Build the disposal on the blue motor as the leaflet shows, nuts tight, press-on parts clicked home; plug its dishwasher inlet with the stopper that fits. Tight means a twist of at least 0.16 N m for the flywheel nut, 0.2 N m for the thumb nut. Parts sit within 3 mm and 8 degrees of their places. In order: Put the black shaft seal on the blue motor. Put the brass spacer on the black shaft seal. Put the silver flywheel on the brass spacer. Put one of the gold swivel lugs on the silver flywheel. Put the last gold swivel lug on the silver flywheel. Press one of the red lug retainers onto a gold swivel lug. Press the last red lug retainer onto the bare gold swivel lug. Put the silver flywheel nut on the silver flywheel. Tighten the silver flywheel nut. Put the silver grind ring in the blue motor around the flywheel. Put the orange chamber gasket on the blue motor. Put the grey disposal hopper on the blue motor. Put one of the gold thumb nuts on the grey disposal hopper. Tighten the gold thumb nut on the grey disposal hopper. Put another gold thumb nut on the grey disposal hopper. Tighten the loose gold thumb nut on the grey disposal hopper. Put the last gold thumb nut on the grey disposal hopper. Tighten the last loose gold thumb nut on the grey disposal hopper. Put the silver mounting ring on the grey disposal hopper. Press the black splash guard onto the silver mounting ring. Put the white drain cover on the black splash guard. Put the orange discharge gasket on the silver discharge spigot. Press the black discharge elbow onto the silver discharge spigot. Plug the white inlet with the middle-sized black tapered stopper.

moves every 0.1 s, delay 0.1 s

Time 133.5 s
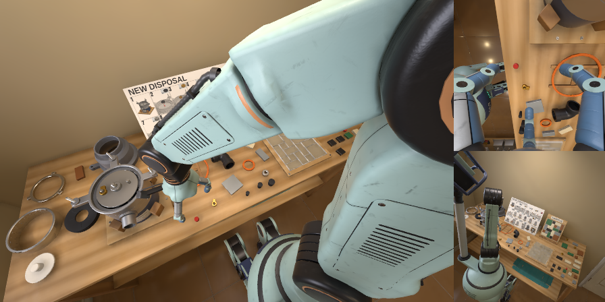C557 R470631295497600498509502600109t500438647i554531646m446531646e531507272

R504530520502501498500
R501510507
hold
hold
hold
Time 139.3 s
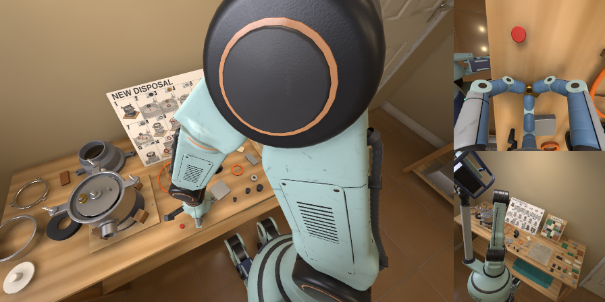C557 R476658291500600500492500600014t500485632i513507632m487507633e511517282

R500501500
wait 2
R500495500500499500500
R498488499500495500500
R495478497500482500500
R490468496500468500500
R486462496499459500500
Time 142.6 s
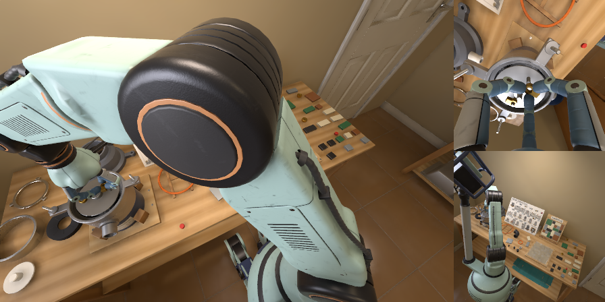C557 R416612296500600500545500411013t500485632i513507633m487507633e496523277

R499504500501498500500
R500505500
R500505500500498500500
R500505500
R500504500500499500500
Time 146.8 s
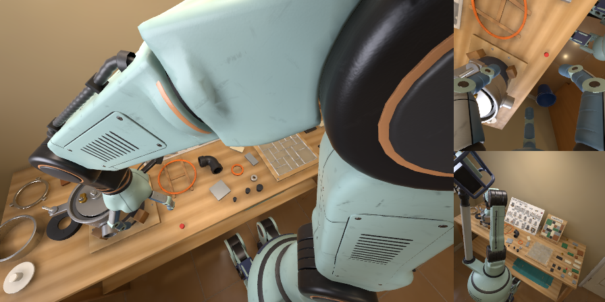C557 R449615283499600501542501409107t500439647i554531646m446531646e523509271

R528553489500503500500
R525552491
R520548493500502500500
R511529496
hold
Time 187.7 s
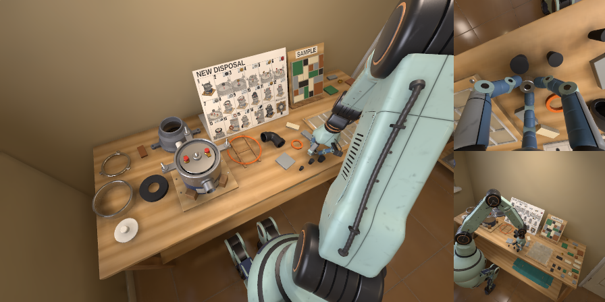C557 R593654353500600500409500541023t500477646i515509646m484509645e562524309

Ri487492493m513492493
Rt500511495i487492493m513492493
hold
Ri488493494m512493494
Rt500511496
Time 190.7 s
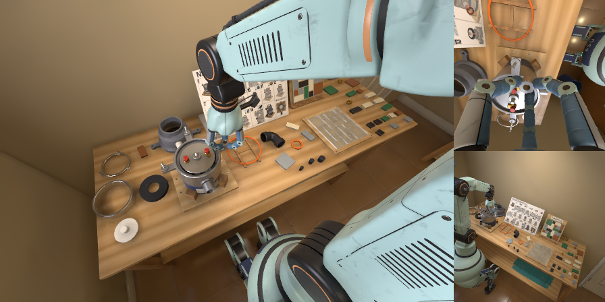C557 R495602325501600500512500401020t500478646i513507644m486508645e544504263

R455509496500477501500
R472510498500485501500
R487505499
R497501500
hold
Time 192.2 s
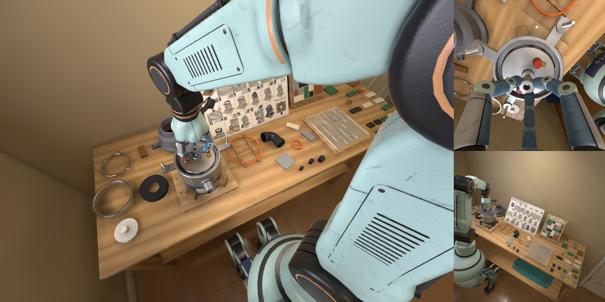C557 R476608323500600500546500411020t500478646i513507645m486508645e535507272

R500505499
R500505500
R500505500
R500504500
R500504500
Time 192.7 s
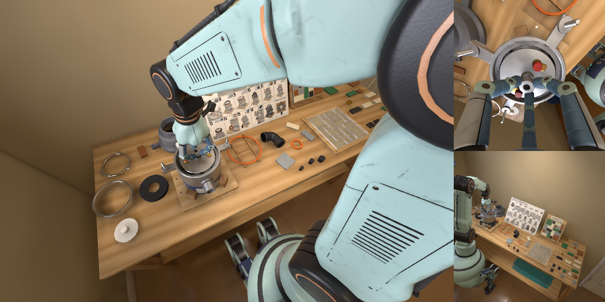C557 R476611323500600500546500411020t500478646i513507645m486508645e534507273

R500500500
hold
hold
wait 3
R499500500499523500500
R499500499499545500500
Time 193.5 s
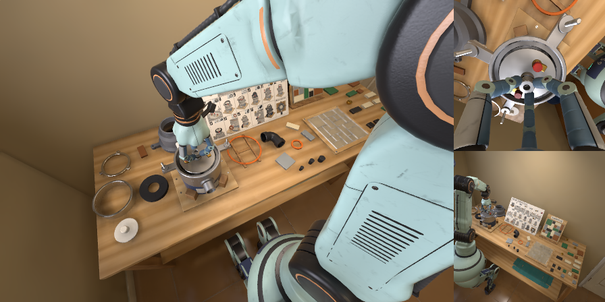C557 R476611323500600500546500411020t500478646i513507645m486508645e534507273

R498500499499554500500
R499500500499554500500
R499500500499554500500
R499500500499555499500
R499500500499554499500
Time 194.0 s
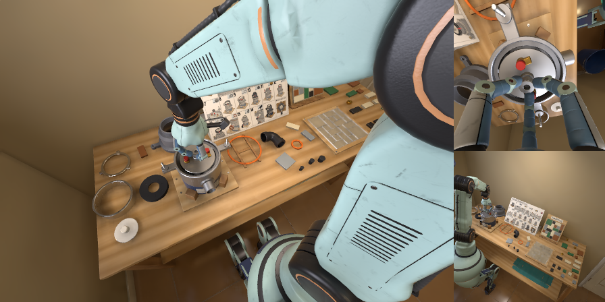C557 R475611323499600500455499411020t500478646i513507645m486508645e534507273

R500500501499555500500
R500500501499555500500
R500500501499555500500
R501500500499553500500
R501500500499554500500t500513494i490494495m511489493
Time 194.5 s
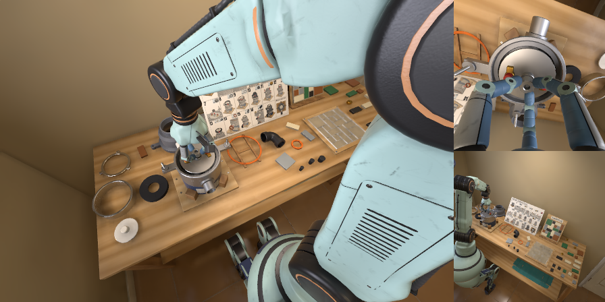C557 R475611323499600500400499491020t500478646i513507645m486508645e533507274

R501501500499555499500
R501500500499555499500
R501500500499554500500
R502501500499555500500
R502500499499554500500
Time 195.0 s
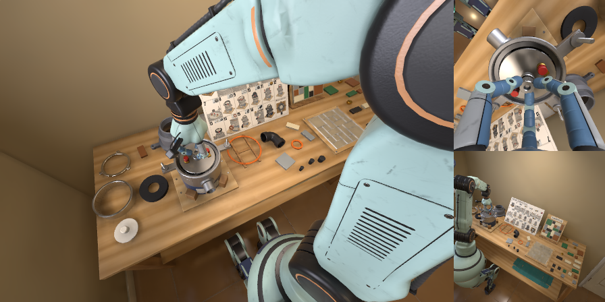C557 R475611324500600500440500580020t500479645i513508645m485509645e533508274

R502500499499555500500
R502501499499554500500
R501500498499554499500
R501500498499554499500
R501501498499554500500
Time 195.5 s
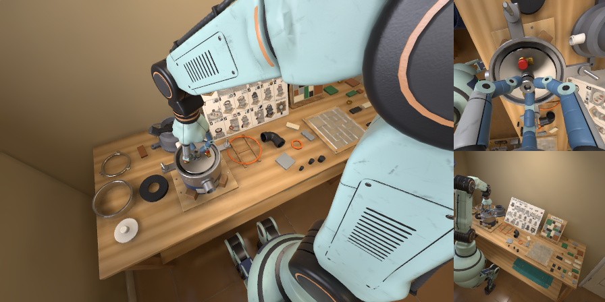C557 R476611324500600500537501593020t500479645i513508645m485509645e533508274

R501500498499554500500
R501500498499554500500
R501501497499555500500
R500500497499555500500
R500500497499554499500
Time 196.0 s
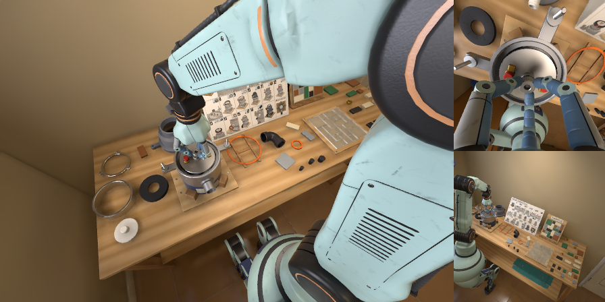C557 R476611324499600499598501518020t500479645i513508645m486508645e534507274

R499500498499550499500
R499500498500532500500t499511495i490493494
R500500499500511500500
R500500499500502500500
hold
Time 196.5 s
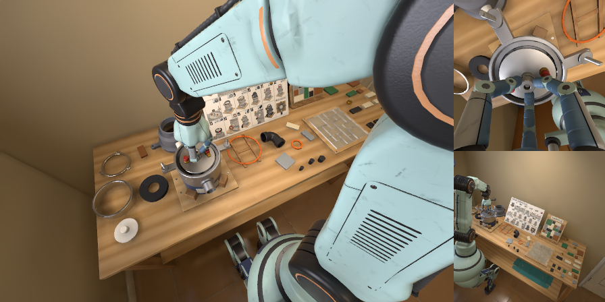C557 R476611323499600499587500451020t500478646i514507645m486508645e534507274

hold
R499500500t500509496i492495496m508492495
Rt500503499i497498499m503497499
Rt500499500i501500500m499500500
Rt500497500i503501500m497501500
Rt500497500i503502500m497501500
hold
Rt500501500
Rt500501500i504503500m496502500
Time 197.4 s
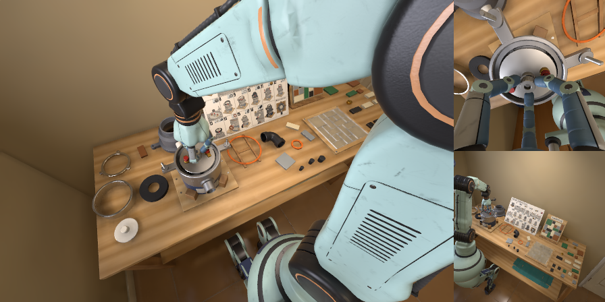C557 R476611323499600500587500451027t500474646i517509646m483509645e534507274

Rm496503501
R500498500t500499501i504503501m496503501
R499497501500498500500
R498496501500486500500
R498496501500472500500m499501500
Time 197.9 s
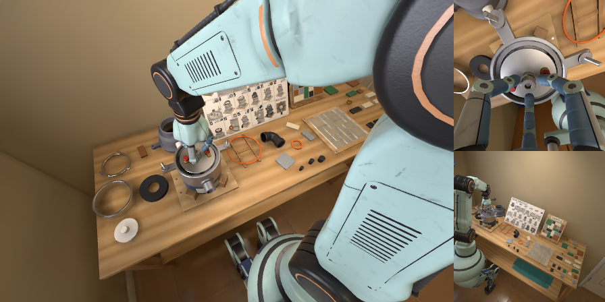C557 R476610323499600500589500455034t500474647i522512646m479512646e534507273

R499497500500459500500
R499499500501449500500
R500500500501445500500
R500500500500445500500
R500500500500445500500
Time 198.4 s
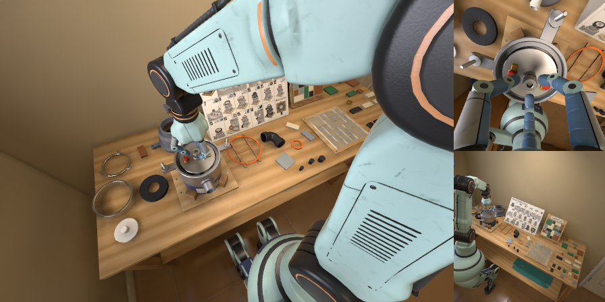C557 R475609323500600500592500538035t500474647i522513647m478513646e534507274

R500500500500445501500
R500500500500444501500
R500500501501444500500
R500500500501445500500
R500500500500444500500
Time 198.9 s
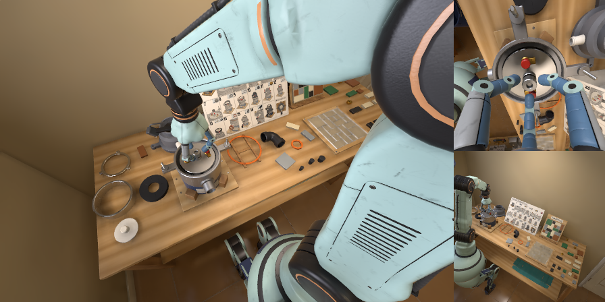C557 R475609324500600500514500599035t500474647i522513647m478513646e534507274

R500500500500445500500
R500500500500444501500
R500500500500444501500
R500500500501445500500
R500500500501446500500
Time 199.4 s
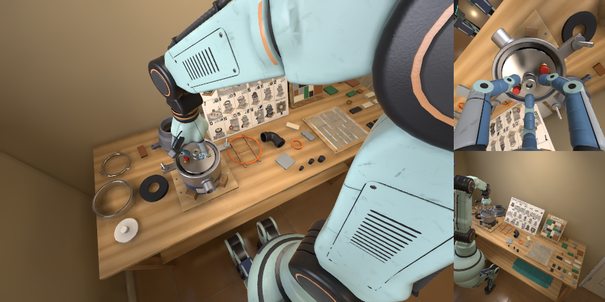C557 R475609324500600499422500563035t500474647i522513647m478513646e534507274

R500500500500444500500
R500500500500444500500
R500500500500444500500
R500500500501445500500
R500500500501445501500
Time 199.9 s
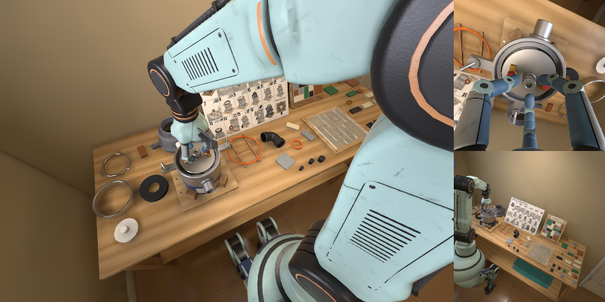C557 R475609323500600499406500466035t500474647i522513647m478513646e534507274

R500500500500444501500
R500500500500444500500
R500500500501445500500
R500500500501445500500
R500500500501445500500
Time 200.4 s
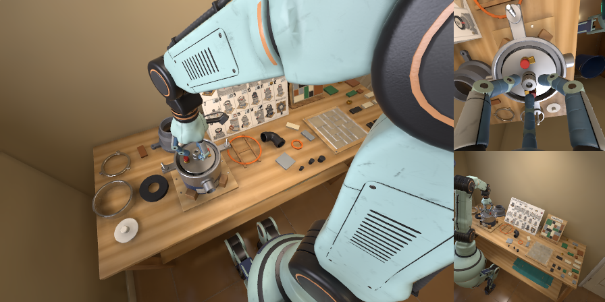C557 R475609323500600500482500402035t500474647i522513647m478513646e534507274

R500501500500448500500
R500505500500463500500
R500508500500481501500
R500506500500492501500
R501502500500498500500
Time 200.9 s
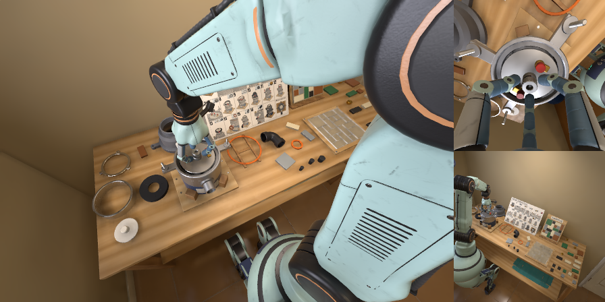C557 R475612323500600499547500412035t500474647i522513647m478513646e533507274

hold
hold
Rt500505500i496497500m504498500
hold
Rt500505500i495497500m504498500
Rt500505500i495498500m504497500
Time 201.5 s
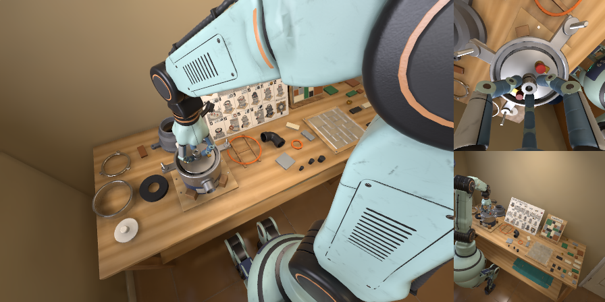C557 R475612324500600499548500412028t500479647i519510647m481512646e533508274

Rt500505500i495498500m504497500
Rt500501500i499500500m504497500
Rm502499500
Rt500506498i493496497m505497498
R500500500500504500500t500510496i488493494m509495495
R500500500500523500500t500510496
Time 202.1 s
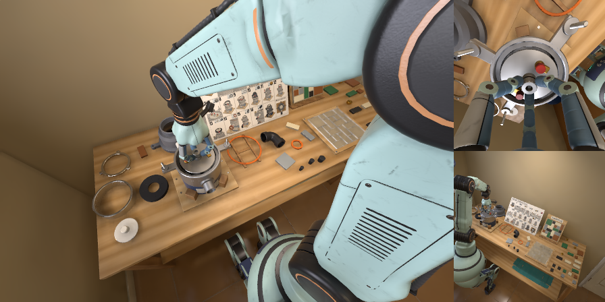C557 R475612324500600499548500412022t500480647i517510647m484509647e533507274

R500500500500543500500
R500500500499553500500t500509496m509494495
R500500500499554499500t500510495i487493493m510493494
R500500500499554499500t500512495i486492493m512492494
R500500499500555500500i485491492m512492493
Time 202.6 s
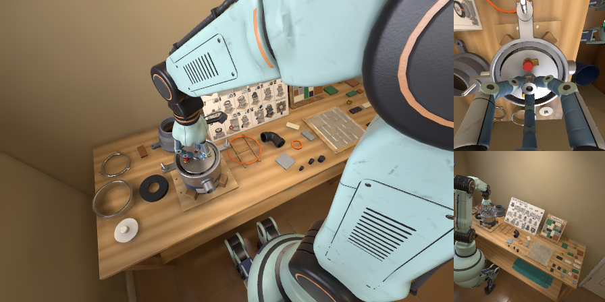C557 R475612324500600499477499403020t500482647i516509647m485510646e533508274

R500500499500555500500
R500500500499554499500
R500500500499555499500
R500500500500555500500
R500500500500555500500
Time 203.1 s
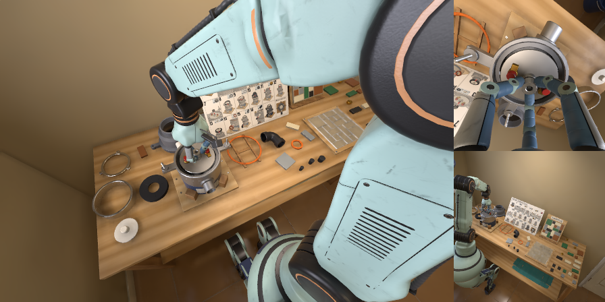C557 R475612324500600499405500469020t500482647i515509647m485509646e533508274

R500500500499554500500
R500500500499555500500
R500500500500554500500
R500500499500555500500
R500500500499554500500
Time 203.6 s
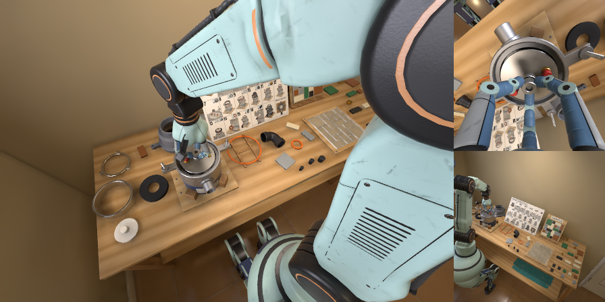C557 R475612324500600500424500565020t500482647i515509647m485509646e533508274

R500500500499555500500
R500500500500554500500
R500500499500554499500
R500500500499556499500
R500500500500554500500
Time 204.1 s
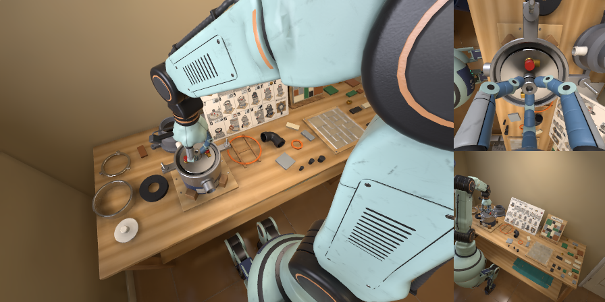C557 R475612324500600500516500599020t500482647i515509647m485510646e533508274

R500500500500555500500
R500500499500554500500
R500500500500554500500
R500500500499555500500
R500500500499555500500
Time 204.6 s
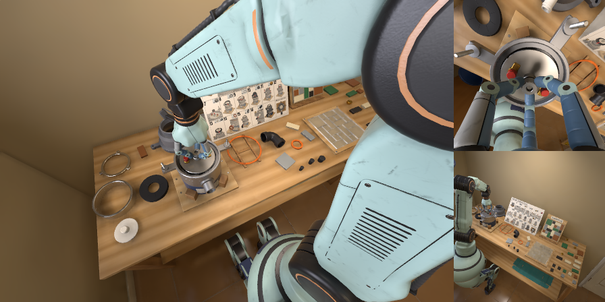C557 R475612324500600500593500538020t500482647i515509647m485510646e533508274

R500500499500554499500
R500500499500551499500
R500500500500532500500
hold
R500500499500502500500
